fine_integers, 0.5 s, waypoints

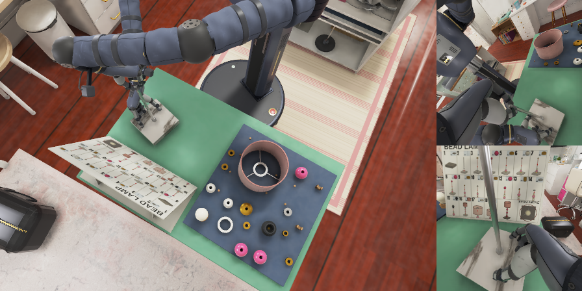R 553 33 42, -13 57 -81, 97 23 1, 55, tips 20 -1 125, 16 95 126, 6 43 73, -10 41 64, -21 39 58. L 547 53 306, -1 -1 -100, 94 -34 0, 0, tips 19 -37 124, 16 -57 126, 7 -45 63, -10 -43 56, -22 -41 51. Base. Camera 602 554 1081, -18 -24 -95, -80 60 0
55276,3332,4172,-16137,-20529,-5311,5511,1979,-88,12505,1636,9506,12622,619,4341,7256,-985,4080,6433,-2089,3921,5817,54656,5304,30641,25680,18023,-182,0,1854,-3713,12425,1611,-5706,12610,674,-4508,6311,-976,-4272,5560,-2166,-4143,5083,0,0,0

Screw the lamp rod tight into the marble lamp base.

54981,3321,2999,-16204,-20541,-5121,5642,1491,-206,12457,1538,9501,12582,621,4341,7227,-991,4086,6363,-2093,3923,5778,54851,5231,30527,19362,24777,8,825,1660,-3045,12427,1476,-6390,12508,675,-4409,6712,-976,-4173,5860,-2166,-4043,5383,-1,1,-4
